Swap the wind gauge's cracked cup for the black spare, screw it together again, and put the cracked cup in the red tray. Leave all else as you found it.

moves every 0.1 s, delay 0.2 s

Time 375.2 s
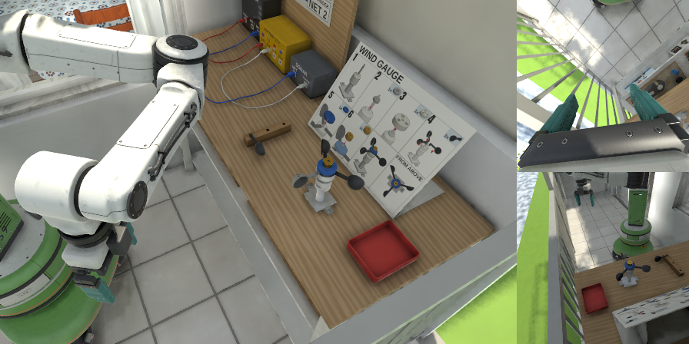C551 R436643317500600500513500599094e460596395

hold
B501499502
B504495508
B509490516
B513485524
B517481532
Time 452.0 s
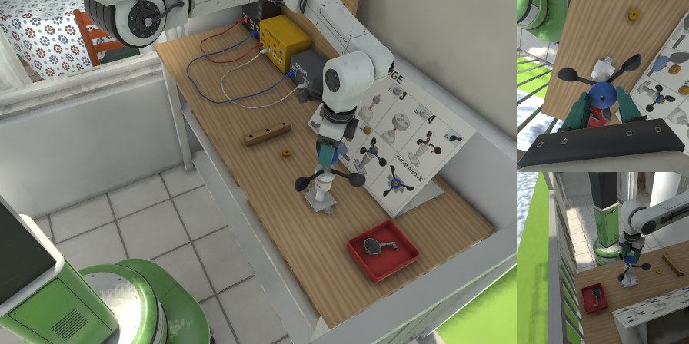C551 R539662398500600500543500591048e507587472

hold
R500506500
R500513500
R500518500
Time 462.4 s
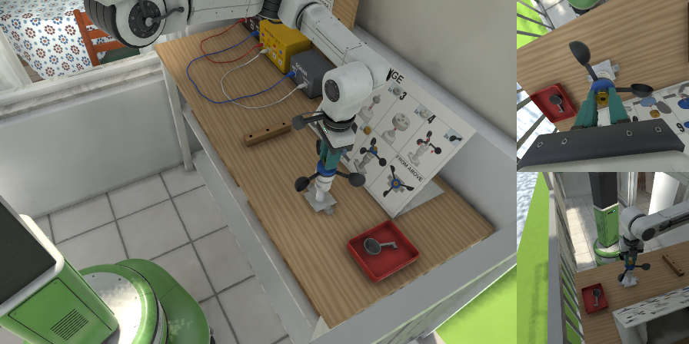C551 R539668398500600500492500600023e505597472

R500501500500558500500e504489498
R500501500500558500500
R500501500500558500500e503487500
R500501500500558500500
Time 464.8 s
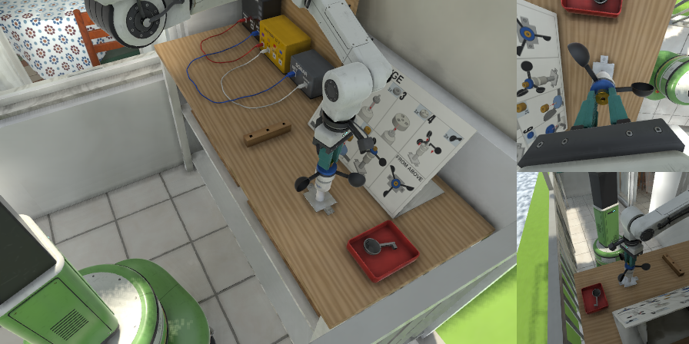C551 R539668398500600500428500431023e510580469

R500495500500500500510
hold
hold
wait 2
R499501500500492500500
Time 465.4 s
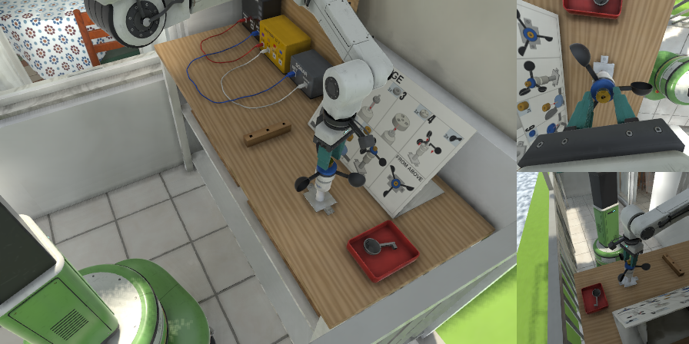C551 R539666398500600500428500431033e509579470

R499501500500478500500
R499500500500464500500
R500500500500452500500e499505501
R500500500500445500500
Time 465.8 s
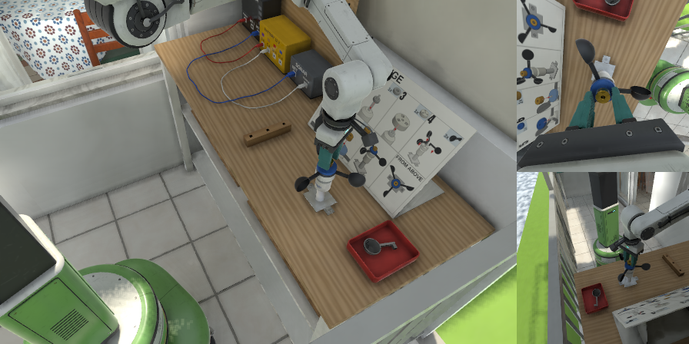C551 R539667398500600500444500417033e509580470

R500500500500443500500e499504501
R500500500500443500500
R500501500500443500500e500504499
R500501500500443500500
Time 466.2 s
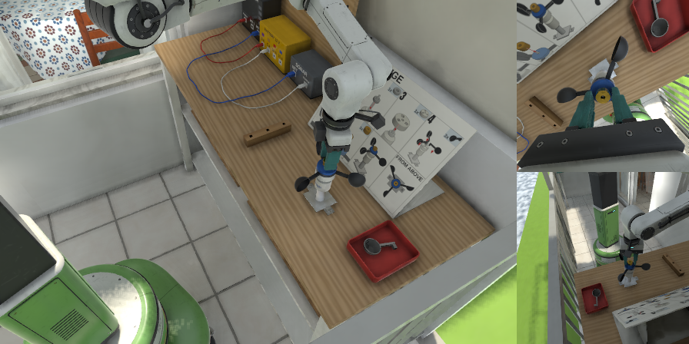C551 R539667398500600500518500402033e509582471

R500500500500443500500
R499500500500442500500e499506500
R500500499500442500500
R500500499500443500500
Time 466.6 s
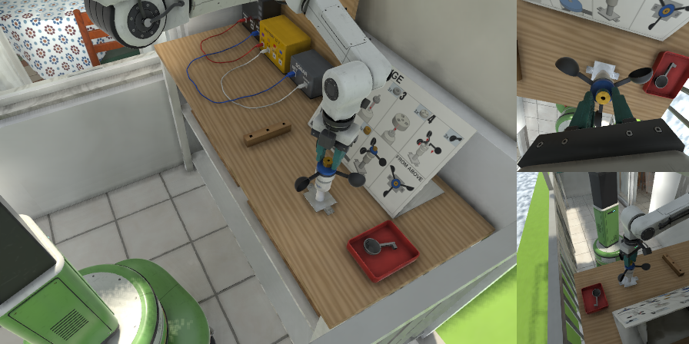C551 R539667398500600500585500447033e508585471

R500500500500443501500e498509501
R500500500500443500500
R500500500500443500500e498507501
R499500500500443500500
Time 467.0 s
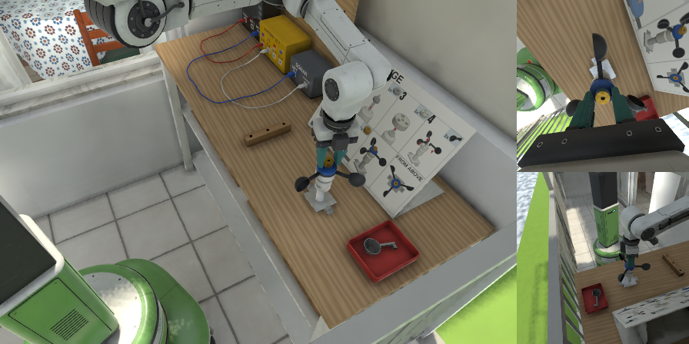C551 R539667398500600500596500527033e507588471

R500499500500442500500e497508502
R500500500500442500500
R500500500500443500500e498509500
R500500500500443500500
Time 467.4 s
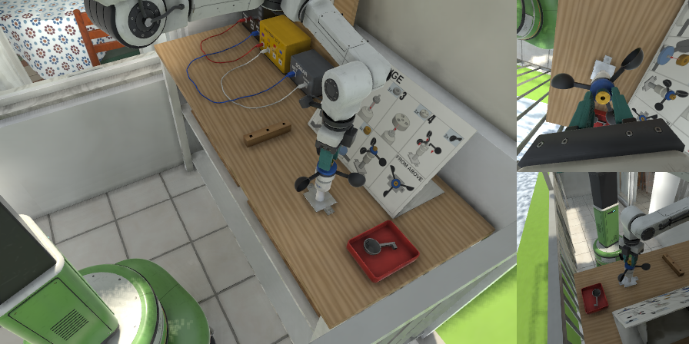C551 R539667398500600500545500589033e506592472

R499500500500443500500e497511500
R499501500500443500500
R500500499500443500500e497512499
R500500500500442500500
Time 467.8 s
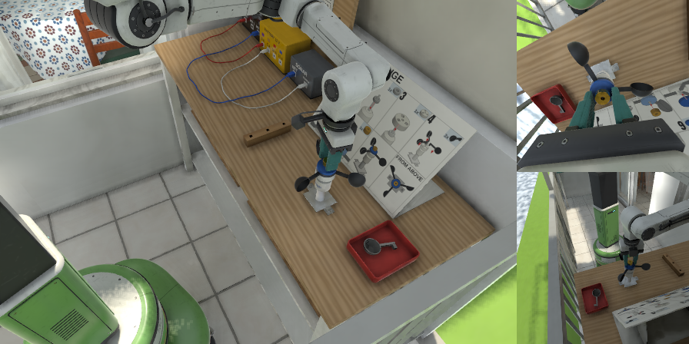C551 R539668398500600500465500594033e505596472

R500500500500442500500e496512500
R500500500500447500500
R500500500500456500500
R500500500500470500467
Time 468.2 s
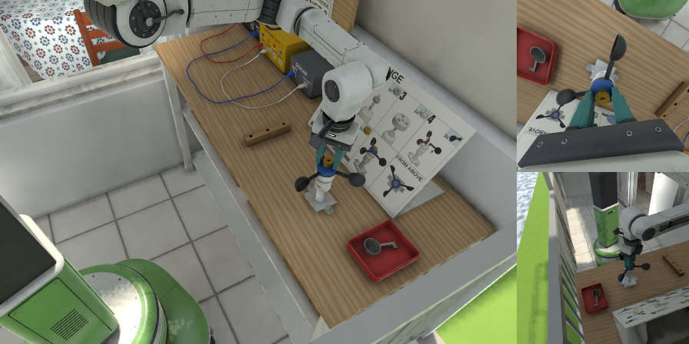C551 R539668398500600500407500537033e503602472

R499500500500486500500
hold
hold
hold
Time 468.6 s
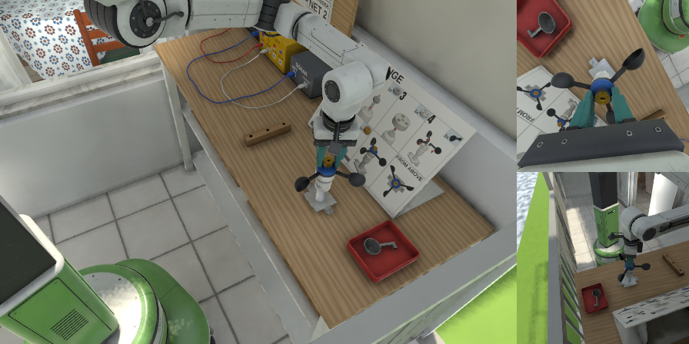C551 R539668398500600500400500502033e502606472

hold
R500500499500500500500
hold
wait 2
R500500500500514500500e502493501
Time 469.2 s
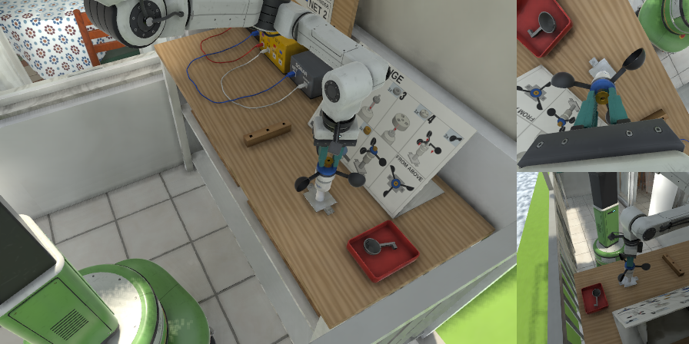C551 R539668398500600500400500502023e502606472

R500500500500530500500
R500500500500544500500e504487501
R500500499500552500500
R499500499500556500500e505484501
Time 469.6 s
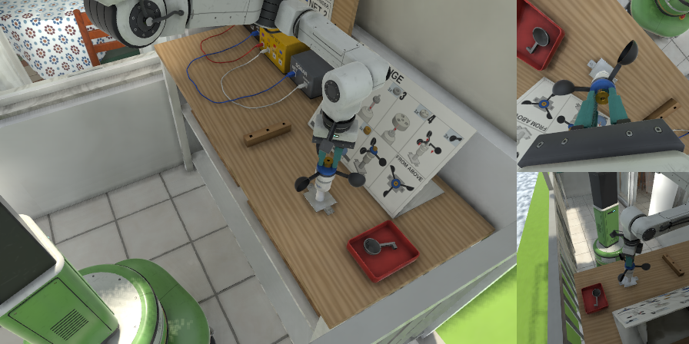C551 R539668398500600500405500530023e502604472

R499500499500557500500
R499500500500558500500
R499500500500558500500e503489500
R499500500500557500500
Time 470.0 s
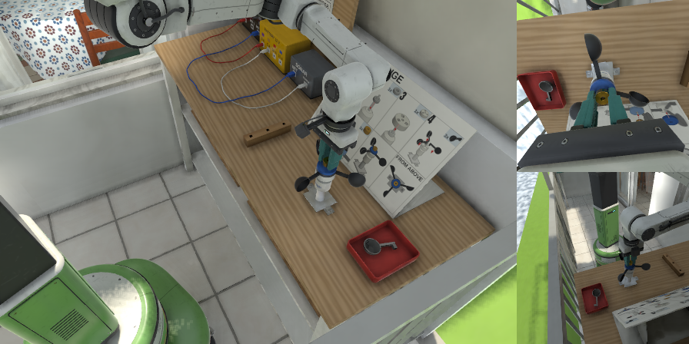C551 R539668398500600500455500589023e504598472

R499500500500557500500e504487499
R499500500500558500500
R499500500500558500500e503489499
R499500500500557500500
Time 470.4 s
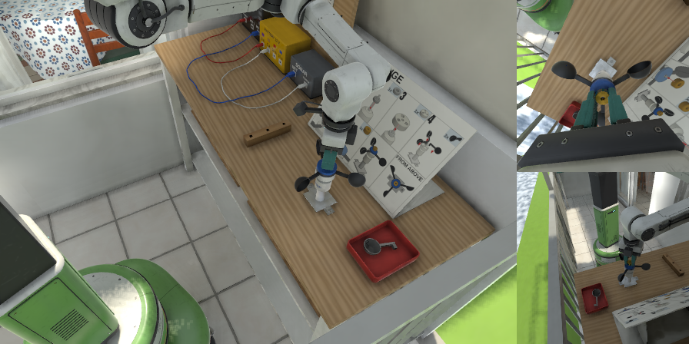C551 R539668398500600500536500593023e506593472

R499500500500557500500e503488499
R499500500500557500500
R499500501500558500500
R500500501500558500500e502491499
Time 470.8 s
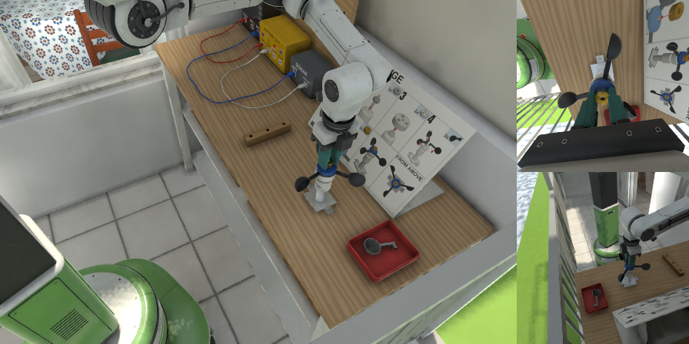C551 R539668398500600500593500536023e507589471

R500500501500557500500
R500500501500557500500
R500500501500557500500e502494498
R500500500500558499500
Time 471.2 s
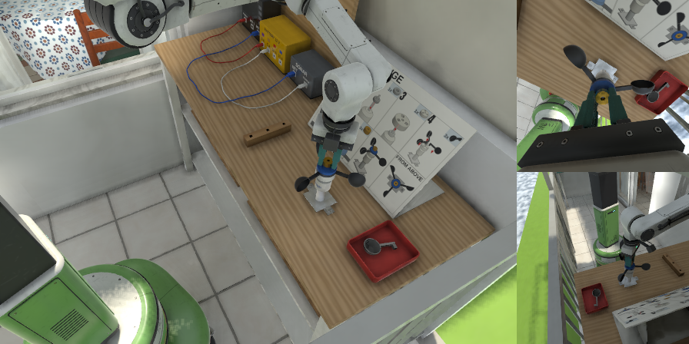C551 R539668398500600499590500456023e508586471

R500500500500558499500e502493498
R500500500500557500500
R500500500500557500500e502493498
R500500500500557500500
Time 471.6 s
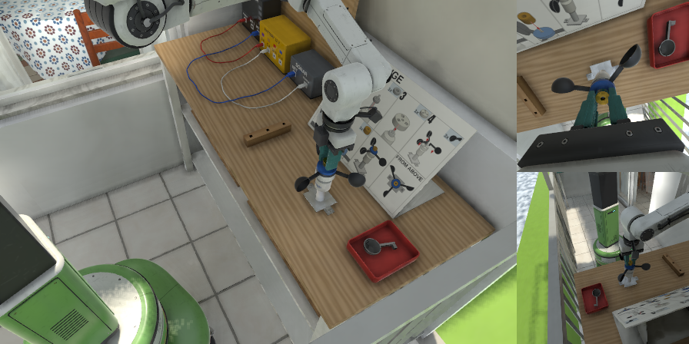C551 R539668398500600500528500404023e509583470

R500500500500556500500e501493500
R500500500500549500500
R500500500500539500500
R500500500500522500500
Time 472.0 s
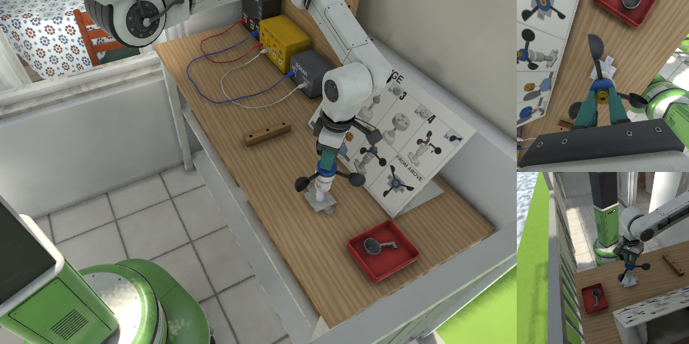C551 R539668398500600500450500413023e509581470

R500500500500508500500
hold
hold
R500500500500500500515
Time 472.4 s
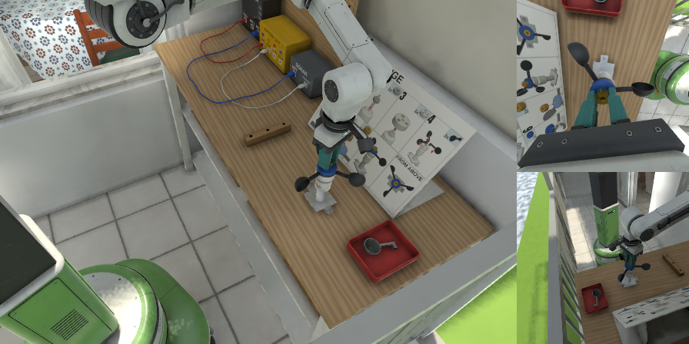C551 R539668398500600500428500430023e510580469

R500500500500500500510
hold
hold
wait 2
R500499499500498500500
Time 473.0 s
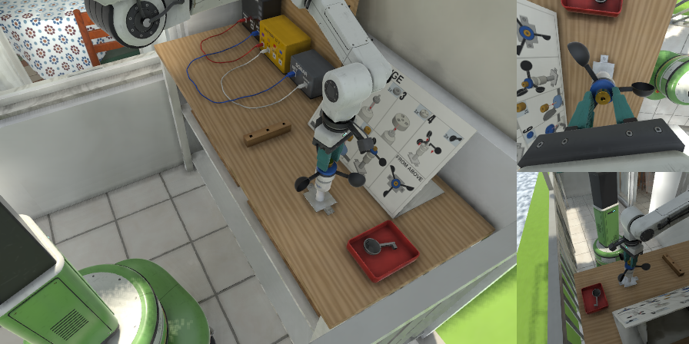C551 R539668398500600500428500430038e510580469

R500499499500486500500e500498501
R500500500500471500500
R500500500500457500500
R500499500500448500500e499502501
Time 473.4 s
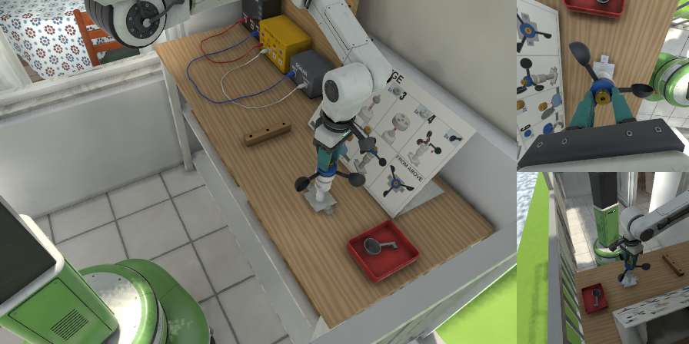C551 R539668398500600500434500425033e510580469

R500500500500444500500
R500500500500443500500
R500500500500442500500e498507502
R500499500500442500500
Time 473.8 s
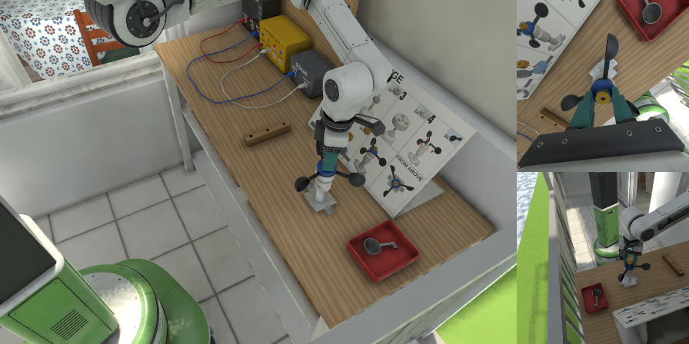C551 R539668398500600500498500400033e509581470

R499500500500443500500e499503501
R499500500500443500500
R500499500501443500500
R500500500501443500500e499508500
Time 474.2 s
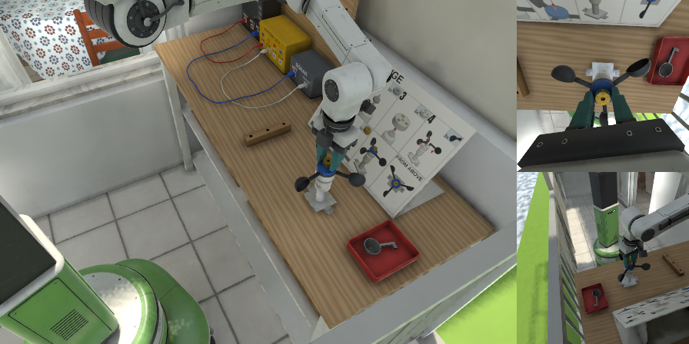C551 R539668398500600499579500439033e508585471

R500500499500443500500
R500500500500442500500e498508501
R500500500500442500500
R500500500500443500500e498507501
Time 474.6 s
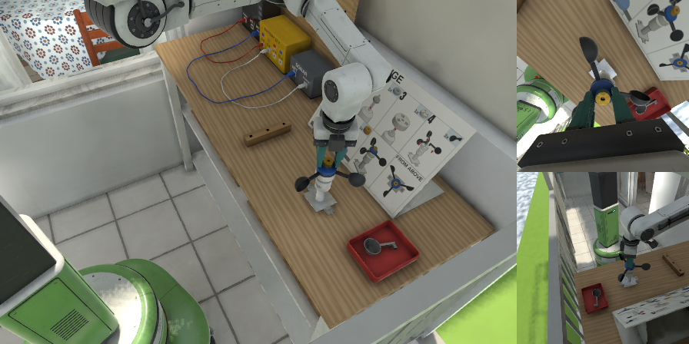C551 R539668398500600500600500506033e507588471

R499500500500443500500
R500499500500443500500e498508500
R500499500500443500500
R500500500500442500500e497510501
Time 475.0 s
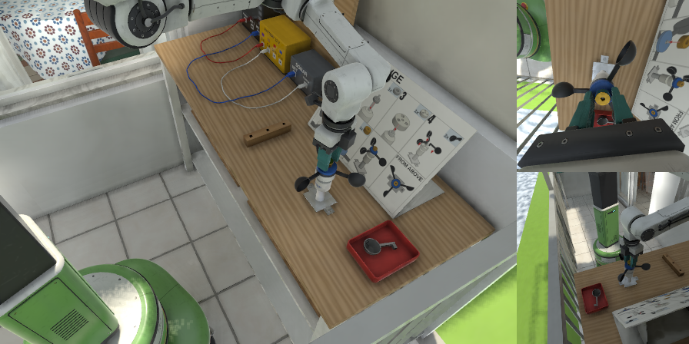C551 R539668398500600500562500578033e506591472

R500500500500442500500
R500500499500443500500e497511500
R500500500500443500500
R500500500500443500500e496512500
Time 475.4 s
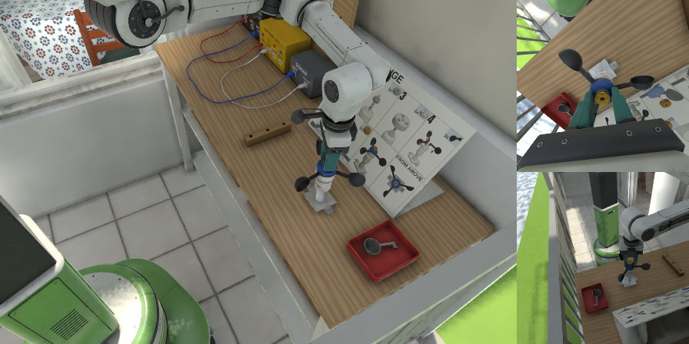C551 R539668398500600500484500599033e505596472

R500500500500443500500
R499499499500444500500e496513500
R499499500500451500500
R500500500500462500500
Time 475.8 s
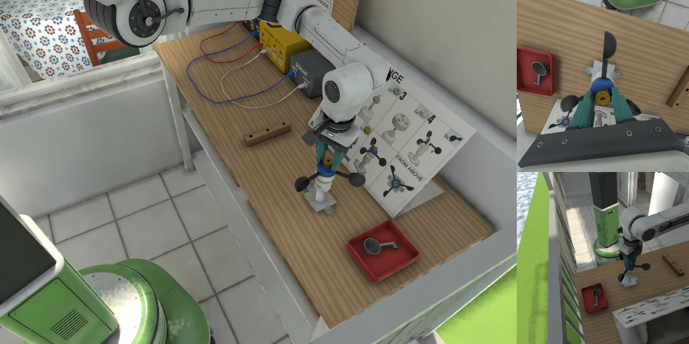C551 R539668398500600500411500546033e503603472

R500500500500478500500
Re500499500
hold
R500499500500500500467
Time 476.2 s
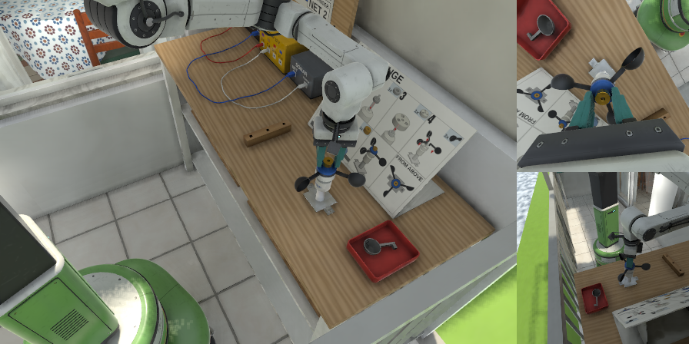C551 R539668398500600500400500503033e502606472

R500500500
hold
hold
hold
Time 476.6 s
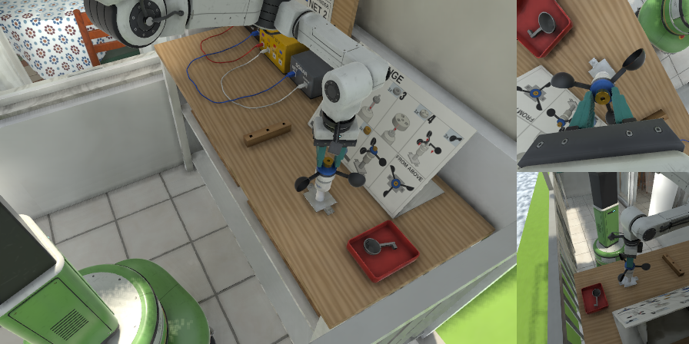C551 R539668398500600500400500502031e502605472

hold
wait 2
R500500500500514500500
R500500500500530500500
R500500500500544500500e504488501
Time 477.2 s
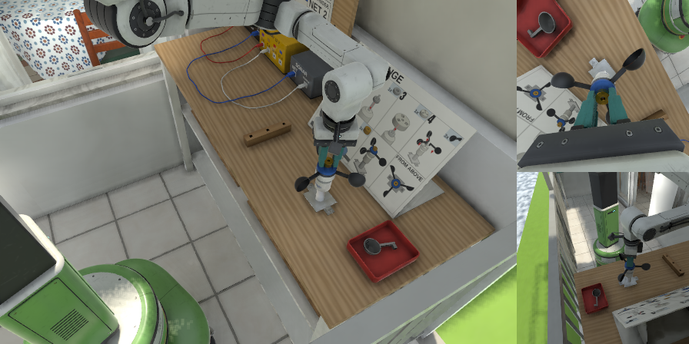C551 R539668398500600500400500502023e502605472

R500500500500552500500
R500500500500556500500e505484501
R500500500500557500500
R499500500500558500500e504486500
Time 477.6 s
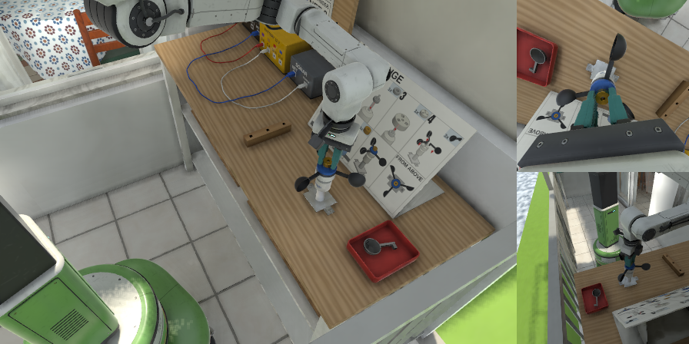C551 R539668398500600500417500556023e503601472

R499500500500558500500
R499500500500558500500e503489500
R499500500500557500500
R499500500500557500500e503488500
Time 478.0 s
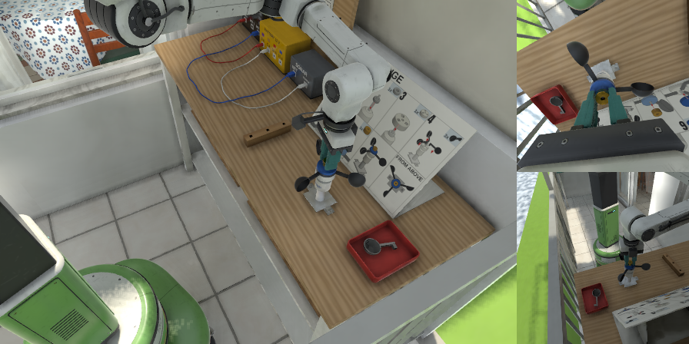C551 R539668398500600500485500599023e505595472

R499500500500557500500
R499500500500558500500e503488499
R499500500500558500500
R499500500500557500500
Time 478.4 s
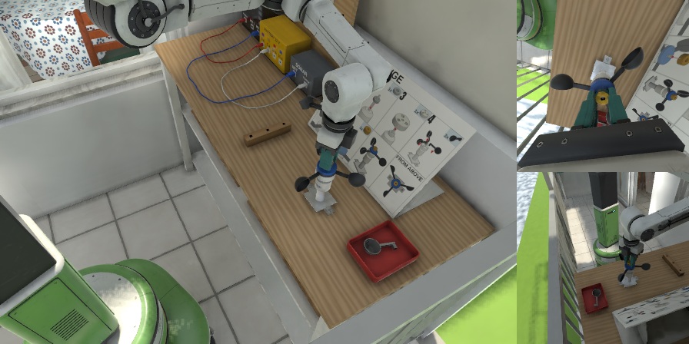C551 R539668398500600500563500578023e507591472

R500500500500557500500e503491498
R500500500500558500500
R500500500500558500500e502492499
R500500501500557500500
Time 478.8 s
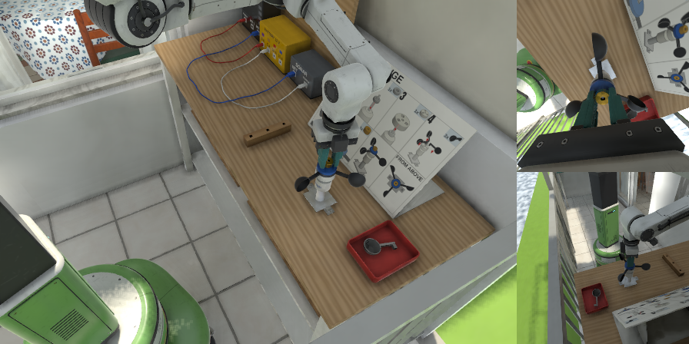C551 R539668398500600500600500506023e508587471

R500500501500557500500e502493498
R500500500500557500500
R500500500500557500500e502493498
R500500500500558500500
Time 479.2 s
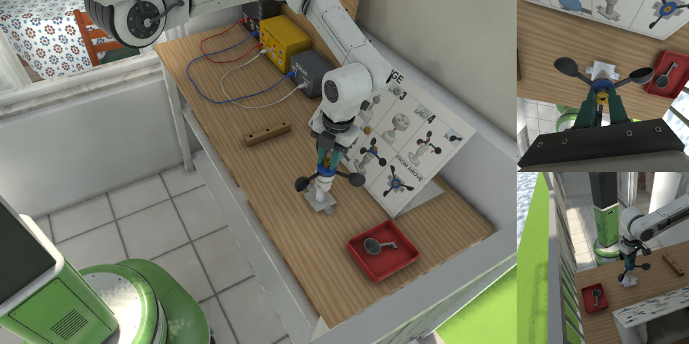C551 R539668398500600500572500430023e508584470

R500500500500558500500e502493498
R500500500500557500500
R500500500500556500500e502493498
R500500500500549500500
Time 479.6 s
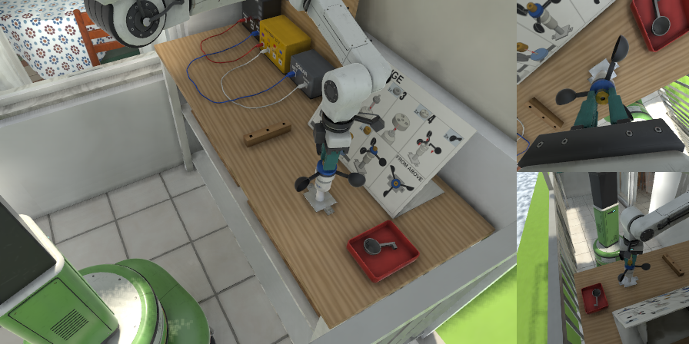C551 R539668398500600500497500400023e509582470

R500500500500539500500
R500500500500522500500
R500500500500508500500
hold
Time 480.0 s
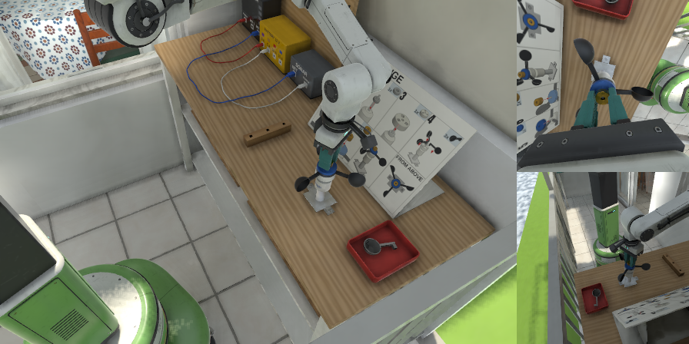C551 R539668398500600500433500426023e510580469

hold
R500500500500500500515
R500500500500500500510
hold
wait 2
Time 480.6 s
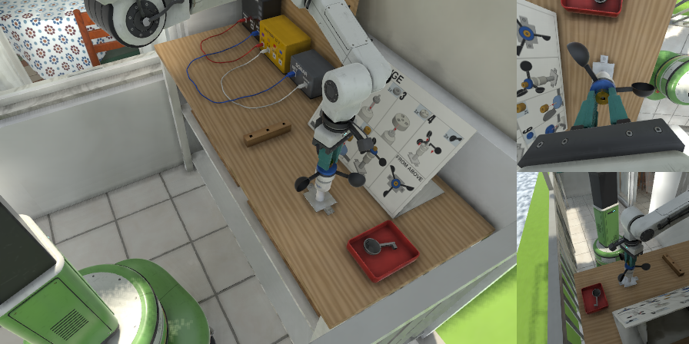C551 R539668398500600500428500431023e510580469

hold
R500499499500498500500
R500499499500486500500
R500500500500471500500e500501500
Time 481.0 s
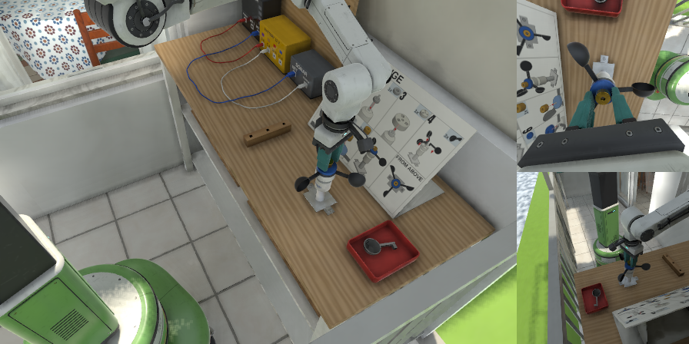C551 R539669398500600500428500430033e510580469

R500500500500457500500
R500499500500448500500e499503501
R500499500500444500500
R500500500500442500500e499503501
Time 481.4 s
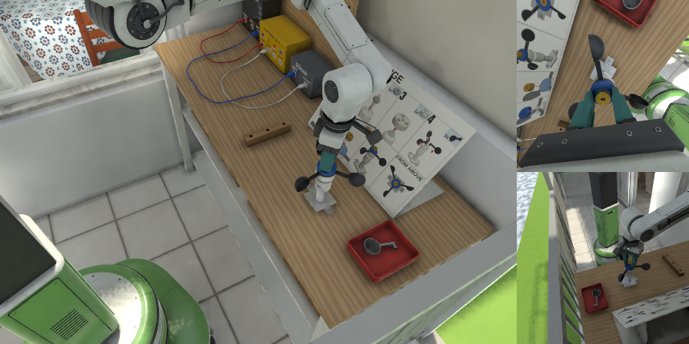C551 R539668398500600500467500405033e509581470

R499500500500442500500
R500499500500443500500
R500500500500443500500e499507500
R500500500500443500500
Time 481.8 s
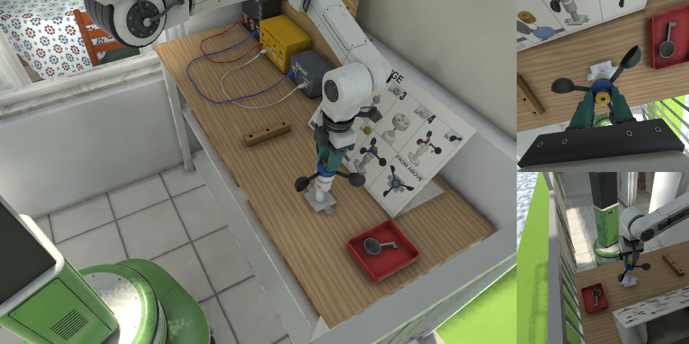C551 R539668398500600500548500412033e509583470

R499500500500443500500e499506500
R499500500500442500500
R500500499500442500500e499507500
R500500500500443501500
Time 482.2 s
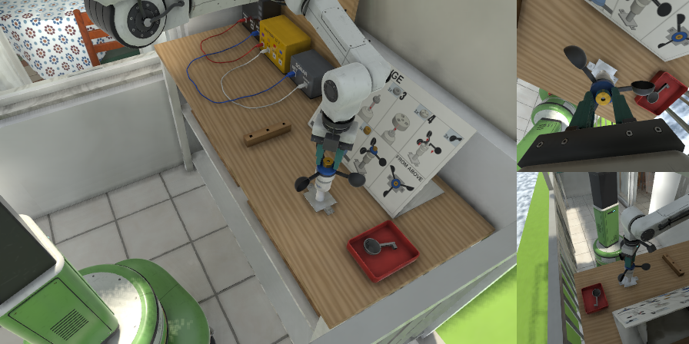C551 R539668398500600500597500476033e508586471

R500500500500443501500e499506500
R500500500500443500500
R500499500500443500500
R500499500500443500500e497510501
